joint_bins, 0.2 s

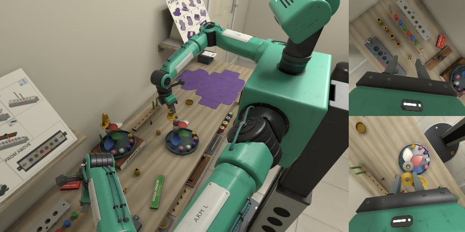R joints 90 20 -105 100 92 -89 19, 508 -65 240, -13 -22 -97, -87 49 1, 32. L joints 53 83 -66 117 55 -75 -99, 514 515 254, 33 27 -90, 65 -76 1, 51. Torso joints 783. Base. Camera 72 670 975, 37 -64 -67, -87 -49 0

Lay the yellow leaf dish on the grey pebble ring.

127 128 129 127 130 128 138 3 128 128 128 128 128 128 128 118 128 128 128 128
